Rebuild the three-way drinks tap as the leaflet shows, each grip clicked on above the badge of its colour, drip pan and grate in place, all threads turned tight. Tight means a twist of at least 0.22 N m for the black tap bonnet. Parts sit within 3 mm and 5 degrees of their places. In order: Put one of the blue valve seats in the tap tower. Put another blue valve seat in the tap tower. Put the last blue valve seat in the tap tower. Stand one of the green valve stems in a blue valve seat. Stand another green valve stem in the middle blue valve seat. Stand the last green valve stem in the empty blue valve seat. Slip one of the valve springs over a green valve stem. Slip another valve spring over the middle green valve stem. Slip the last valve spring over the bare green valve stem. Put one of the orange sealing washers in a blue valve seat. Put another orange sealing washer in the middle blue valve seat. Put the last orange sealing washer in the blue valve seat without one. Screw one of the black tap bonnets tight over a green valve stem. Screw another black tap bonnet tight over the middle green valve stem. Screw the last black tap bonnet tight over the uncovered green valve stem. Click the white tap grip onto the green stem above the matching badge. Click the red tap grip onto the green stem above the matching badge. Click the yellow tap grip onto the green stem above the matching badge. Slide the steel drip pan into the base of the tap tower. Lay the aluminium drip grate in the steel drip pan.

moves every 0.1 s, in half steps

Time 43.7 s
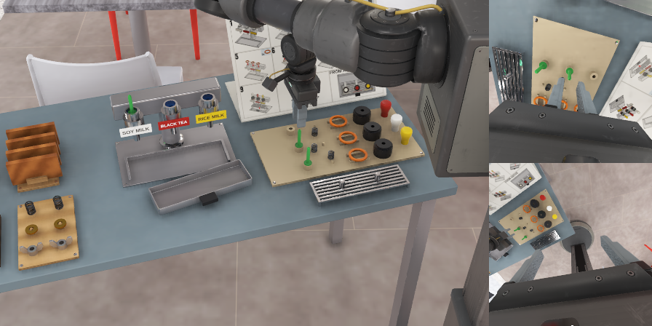C542 R618672575500600500600500500110e665571537 L526759575500600500474499597024e485653546

L504524499
L498508498
hold
hold
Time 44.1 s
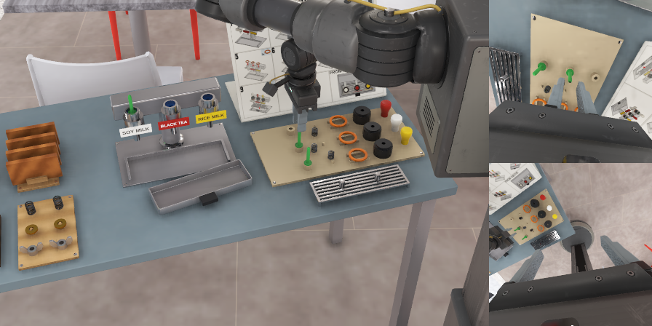C542 R618672575500600500600500500110e665571537 L526761574500600501474499597024e486656546

L502518500
L500538500
L500544500
L500536500
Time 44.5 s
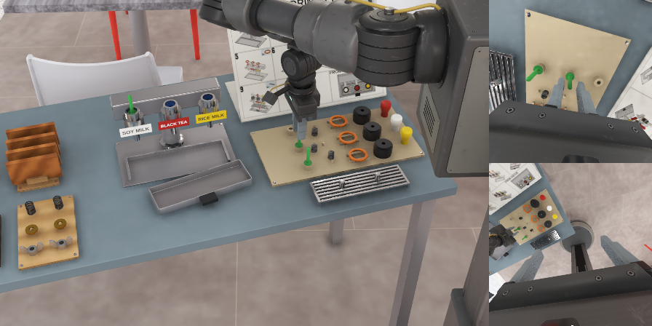C542 R618672575500600500600500500110e665571537 L526769575500600501474499597024e487660546

L500520500
L500508498
hold
L502498498500500500475
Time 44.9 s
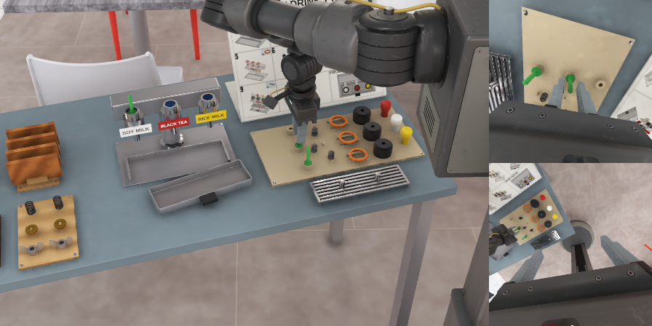C542 R618672575500600500600500500110e665571537 L526771574500600501474499597024e488662547

L500498500
hold
hold
hold
hold
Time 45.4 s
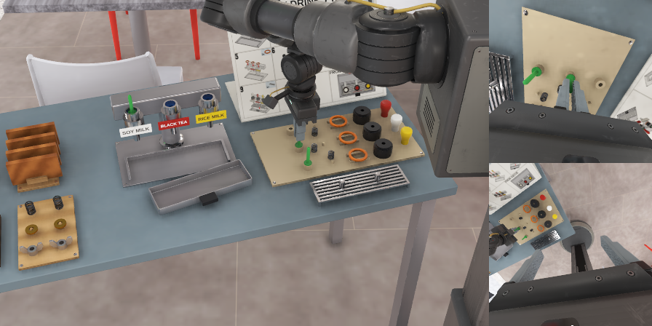C542 R618672575500600500600500500110e665571537 L526771574500600501474499597006e488662547

L500476500e496480501
L496450499e488460498
L478430499e474452484
L458422498
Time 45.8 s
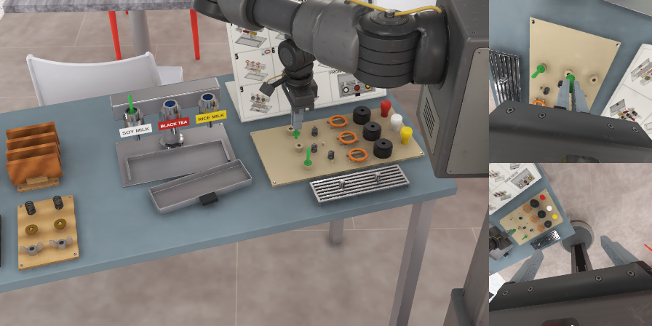C542 R618672575500600500600500500110e665571537 L523759575500600501474499597006e485655545

L438422497
L426424498
L422426497
L421426499
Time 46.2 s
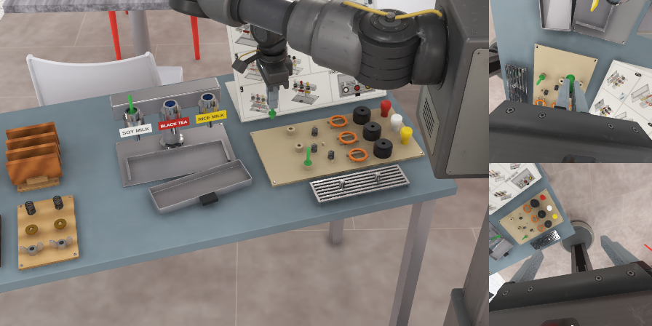C542 R618672575500600500600500500110e665571536 L507743574500600501474499597006e474645534

L421424499
L421426499e473462452
L422430497
L416432496
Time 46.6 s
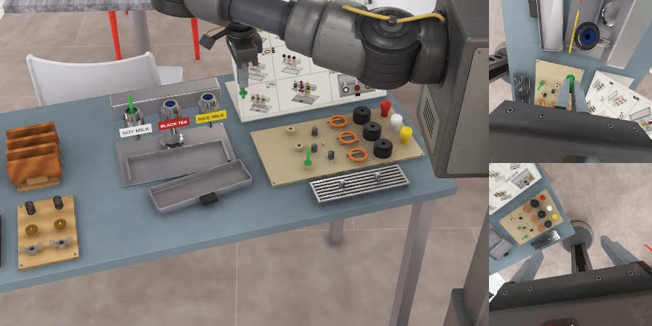C542 R618672575500600500600500500110e665571537 L490727574500600501474499597006e468637522

L408448491
L401468484
L396486479
L394496477
